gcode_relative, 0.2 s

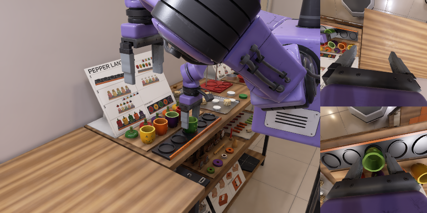R 400 -68 858, 0 0 -100, 14 99 0, 66. L 383 259 1153, 0 0 -100, 13 99 0, 94. Base. Camera 31 760 1341, 48 -77 -42, -86 -52 -2

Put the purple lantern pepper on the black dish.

T1 G91 G1 X3.1 Y-0.2 Z20.0 A0.0 B0.0 C4.6 S65.6
